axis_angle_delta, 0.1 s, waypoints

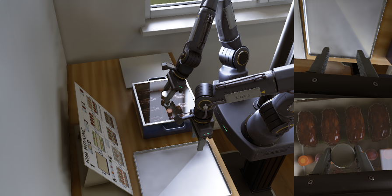R 420 -110 979, 46 0 -89, -1 -100 0, 43. L 392 228 1053, 0 0 -100, -1 -100 0, 53. Base. Camera 729 889 1946, -16 -71 -68, -98 22 0

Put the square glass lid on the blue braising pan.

right position: -0.1 0.0 0.0; rotation: -0.76 0.20 0.62 0.6; gripper: 3.0
left position: 0.0 0.0 0.0; rotation: 0.75 -0.66 0.04 0.3
base: 0.1 0.1 0.0
